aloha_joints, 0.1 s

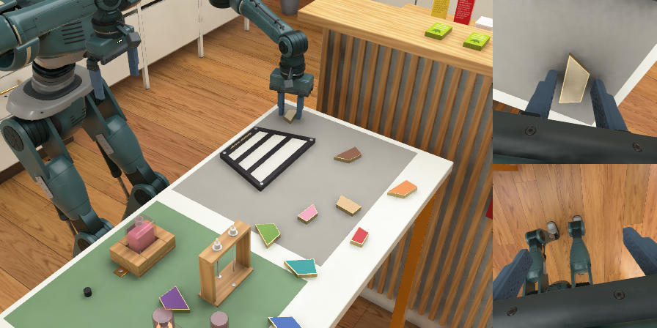R joints 120 49 -95 115 -65 98 -113, 375 -182 239, 0 0 -100, 0 -100 0, 110. L joints 89 20 -106 45 101 -77 -59, 627 213 17, 1 -1 -100, -99 -13 -1, 41. Torso joints 396. Base. Camera 1216 -1051 911, -40 68 -61, 87 50 0
[1.559, 0.347, -1.847, 0.786, 1.763, -1.352, -1.024, 0.37, 2.088, 0.848, -1.655, 2.002, -1.132, 1.703, -1.972, 1.00, 0.396, 0.000, 0.000, 0.000]

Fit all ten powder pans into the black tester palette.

[1.560, 0.347, -1.847, 0.786, 1.763, -1.352, -1.024, 0.19, 2.088, 0.848, -1.655, 2.002, -1.132, 1.703, -1.972, 1.00, 0.396, 0.000, 0.000, 0.000]
